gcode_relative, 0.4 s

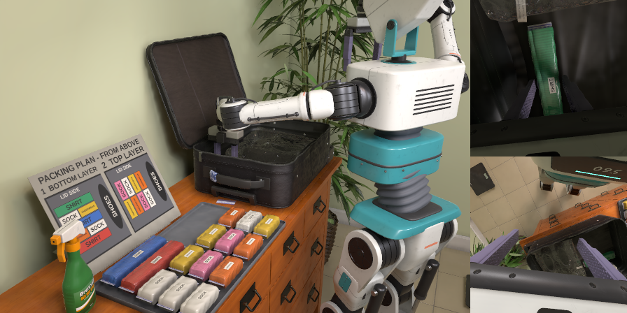R 293 -86 452, 0 0 -100, 0 100 0, 128. L 554 319 54, 0 0 -100, -85 -53 0, 58. Base. Camera -805 1087 687, 81 -48 -35, -51 -86 0

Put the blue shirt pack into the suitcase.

T2 G91 G1 X-1.9 Y2.3 Z52.2
